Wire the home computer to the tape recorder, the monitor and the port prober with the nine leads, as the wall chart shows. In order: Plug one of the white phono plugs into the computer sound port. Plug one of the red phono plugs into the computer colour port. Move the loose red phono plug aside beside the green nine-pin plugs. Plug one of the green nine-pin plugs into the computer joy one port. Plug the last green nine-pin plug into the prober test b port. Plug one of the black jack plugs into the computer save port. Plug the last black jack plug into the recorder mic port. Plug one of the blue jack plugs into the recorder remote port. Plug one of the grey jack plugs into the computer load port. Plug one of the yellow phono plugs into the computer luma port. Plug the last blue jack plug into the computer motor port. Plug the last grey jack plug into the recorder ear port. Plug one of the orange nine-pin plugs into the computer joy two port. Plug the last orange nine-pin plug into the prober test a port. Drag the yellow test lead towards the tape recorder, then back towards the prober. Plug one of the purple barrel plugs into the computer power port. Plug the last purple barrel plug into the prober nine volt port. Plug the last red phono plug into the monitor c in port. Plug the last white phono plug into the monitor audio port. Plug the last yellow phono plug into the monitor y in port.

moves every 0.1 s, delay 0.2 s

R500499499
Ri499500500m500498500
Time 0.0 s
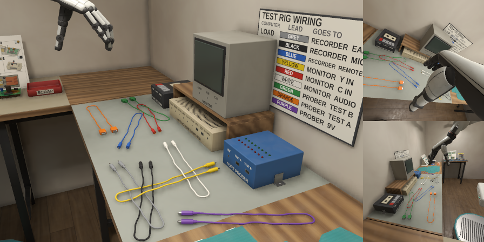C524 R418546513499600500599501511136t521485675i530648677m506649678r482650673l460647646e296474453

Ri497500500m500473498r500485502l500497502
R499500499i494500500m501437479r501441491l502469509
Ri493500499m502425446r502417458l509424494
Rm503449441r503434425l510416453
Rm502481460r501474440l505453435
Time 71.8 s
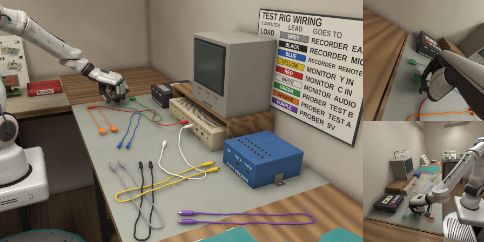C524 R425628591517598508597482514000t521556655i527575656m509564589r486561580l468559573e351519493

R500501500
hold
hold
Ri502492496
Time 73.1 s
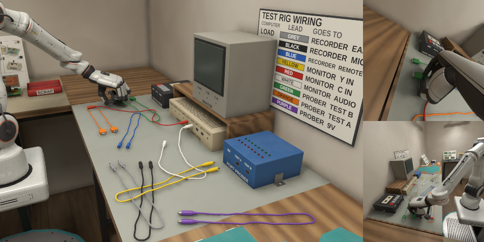C524 R425630592516598509598483514005t524547654i525586656m509562602r486557593l470555585e351519494

hold
hold
hold
R500494497
R501487496
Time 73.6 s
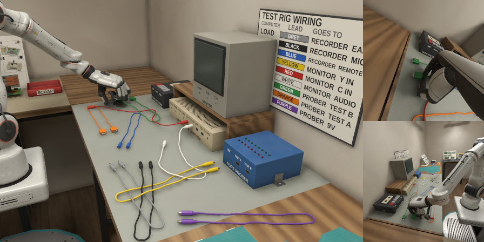C524 R425630592516598509598483514005t524547654i525586656m509562605r486557594l470555585e351519494

R501482494
R501481494
R501487496
R500495498
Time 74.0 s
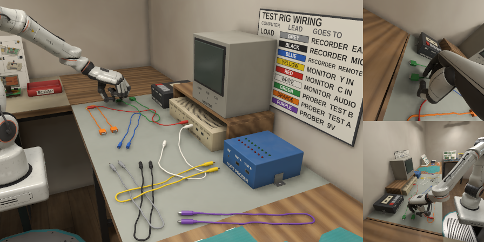C524 R425623591516598509598483514005t524547654i525586656m509562605r486557594l470555585e350519490

hold
hold
R504497500499497502500t500501500i500498500
R509493502499495503500t501503499i501497499m500500499r500501499l500500499
R515489504498492504500t500501500i500499500m500500501r500501500l500500499
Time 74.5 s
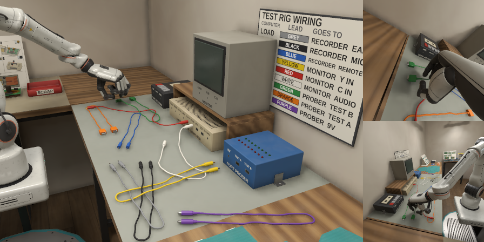C524 R425622590516598508598483514005t524547654i525586656m509562605r486557594l470555585e349518489

R518488505498490506500t501503499i501497499m500500499r500500499l500500499
R521489506498489506500t500500501i500500501m500500501r500500501l500500501
R522492506498489506500t500499501
R522497506499489506500
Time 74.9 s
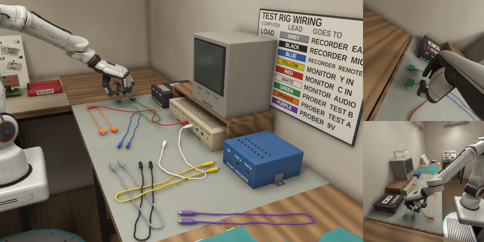C524 R430619592509599507596490525002t524550654i526584656m509561605r486557593l470555584e351519489

R522501506499489505500l501500500
R520506505499490505500
R518509505499491505500
R513509504499493504500
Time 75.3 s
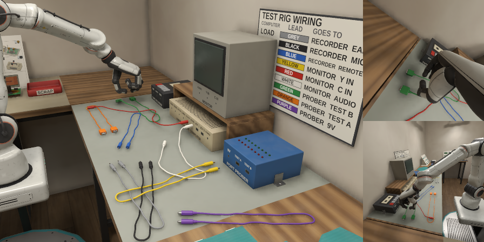C524 R440618596497600504590501543003t524549655i526584657m509561605r486557594l470555585e358520496

R509507503500494502500
R505506502500496501500
R503506501500498501500
R501504500500499501500
